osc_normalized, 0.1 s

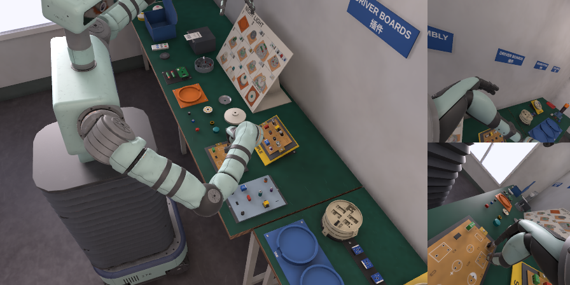R 458 -77 46, -1 9 -100, -5 100 9, 11, tips 12 23 105, 13 56 105, 6 37 62. L 521 78 495, -9 -89 -44, -100 10 1, 81, tips 13 10 103, 18 -89 104, 3 -89 105. Base. Camera 142 -865 1056, 19 62 -76, 95 -31 -1

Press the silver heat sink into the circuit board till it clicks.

[0.000, 0.002, -0.030, 0.000, 0.000, 0.000, 0.72, 0.000, 0.000, 0.000, 0.000, 0.000, 0.000, 0.000, 0.000, 0.000, -0.004, 0.002, 0.002, 0.000, 0.000, 0.000, -1.00, 0.000, 0.000, 0.000, 0.000, 0.000, 0.000, 0.000, 0.000, 0.000, 0.000, 0.000, 0.000]
